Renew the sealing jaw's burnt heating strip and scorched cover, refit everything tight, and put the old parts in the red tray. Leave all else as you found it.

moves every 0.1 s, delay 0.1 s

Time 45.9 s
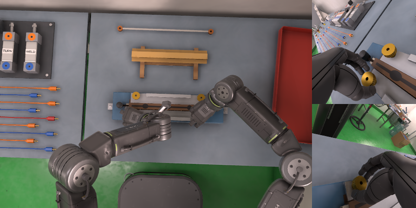C584 R537791270500600500427500432033t514517604i520561605m505563605r492535549l482534544e596733231 L480791272499600500593500463033t513483604i521438605m506437605r492464548l482465544e449702233

Rr500500503l500500503 Lm499500500r500501503l501502503
Rr500500503 Lt500499500r500500503l501502503
Rr500500502l500500501 Lr500500502l501501502
Rl500500501
Rt500501500 Lr500500502l500500501
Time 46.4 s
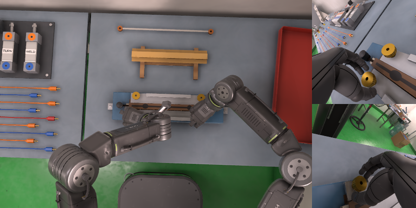C584 R537791270500600500427500432035t513515604i520563605m506563605r492534554l482534548e596733231 L480791272500600500593500463035t513484604i520437605m505437605r492466554l482467549e449702233

Rr500500501l500500501 Ll500500501
Lr500500501l500500501
R499499499500507500500 L499499499500507500500
R499500499500530500500e518494487 L499499500500530500500
R500499499500553499500 L499499500500553499500
R500499499500570500500e539481465 L500499498500570499500e447497490
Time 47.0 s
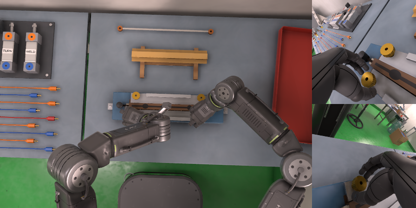C584 R537791270500600500421500439035t513516604i520563605m506563605r492534555l481534549e598733230 L480791272500600500589500454035t513484604i520437605m505437605r492466555l482467550e448702232

R500498498501575500500 L501499496500575499500e425517494
R499498499501572501500e524472468 L501499497500572500500e413537495
R498498499501567502500 L499500498501567499500e412552492
R497498499501558503500 L497500500501558499500e424553488
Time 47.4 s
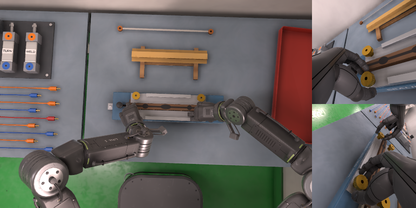C584 R538791270503600500401503514035t513516604i520563605m506563605r492534555l481534549e609725219 L480791272500600498530499405035t513484604i520437605m505437605r492466555l482467550e428704230

R498497498501550502500e473441493 L497499500501550499500
R499497496500544502500e476457496 L497499500501544499500
R499498496500541501500e492488500 L499499500501541499500
R499499498500542501500e507518505 L500500499500543499500
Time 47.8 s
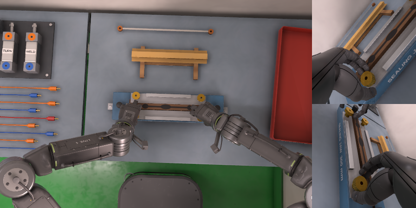C584 R537791270501600500427501568035t513516604i520563605m506563605r492534555l481534549e604708215 L480791272499600499469499405035t513484604i520437605m505437605r492466555l482467550e407717225

R500499501501547501500e512535511 L500499500500547499500e487505491
R501498503502552501500e503533517 L500499501501551499500e485523496
R501497502502557501500 L500498501501555499500e483547502
R499498501502561500500e467501528 L499498501501560499500
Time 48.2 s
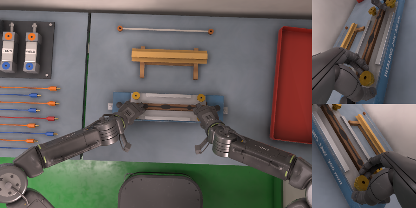C584 R537791270501600498469502595035t513516604i520563605m506563605r492534555l481534549e606715217 L480791271499600498426498432035t513484604i520437605m505437605r492466555l482467550e402719222

R498499500501566500500e448484531 L498499499500566499500
R499500499500571499500e425465528 L499499499500572498500
R500499498500572499500t500504500i499496500m500495500l501499501e411454520 L501499498499574497500t500496500i500505500m500505500
R501498498501568498500t500505500i499495500e410456511 L502498498499569497500t500495500e540517530
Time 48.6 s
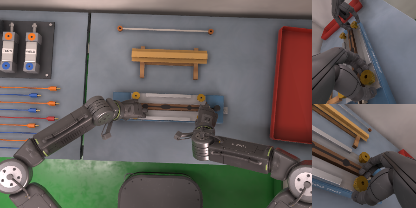C584 R537791270499600499539502592035t513516604i520563605m506563605r492534555l481534549e592713226 L479791272497600500400497496035t513484604i520437605m505437605r492466555l482467550e402734226

R501497499501563498500i500495500m500495500e425472507 L503498497499563498500i500506500m500505500e545501528
R501497499501551499500t500504500i500495500m500500499 L502498498500550499500t500496500i499500500m501500500e542485522
R500498499500532500500t500504500i500501500m500501500 L501498498500532499500t500496500m500499500e531480514
R500499499500515500500t500505499i499497499m500496499 Lt500501500i500502500m500501500
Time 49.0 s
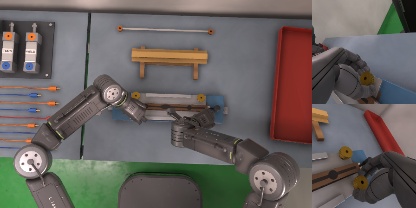C584 R537791270500600500590500544025t513520604i520558605m506559605r492534555l482533550e568702229 L480791272500600499423500563026t513480604i520442606m505441606r492466555l482467550e414737235

R500499499t502523491i498487496m499486495r500500498l500500498 Lt501484495i499511497m499510497r500500499l500500499
R500499499500490500500t504533484i498480493m499480492 L501499499501490501500t503466484i498520493m499519492r500500497l500500498
R500499499500466500500t504533484r500500498l501500498 L500500499501465501500t506455472i497525489m499524488
R501498499500443500500t504533484i497481493m499481492r500500498l501500498 L500499499501442501500t506457474i497523490m500522489l501500498
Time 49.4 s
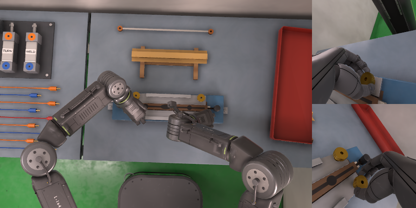C584 R537791270500600500594500533020t513524604i520556605m505557605r492534554l482533549e565702229 L480791272500600499430500572020t513477604i520445605m505443605r492466554l482467549e418733236

R500499499500429500500r500500498e559504485 L501499500500428500500i497524490m500523489r500500498l501499498
R500499499500425500500t505532484m499482492r500500498l500500498e581526485 L501499501500425499500t502462478i501524490m501521489r500500498
R499499499500428501500t504530486i498484494m500484493r500500498l500500498e591546483 L501499501501428499500t496469483m505518491r500500498l500500498
R500499499501433501500t502525490i499486496m501487495r500500498e587556479 L501499500501433499500t492473487i499519494m502516493r500500498l500500498e504439479
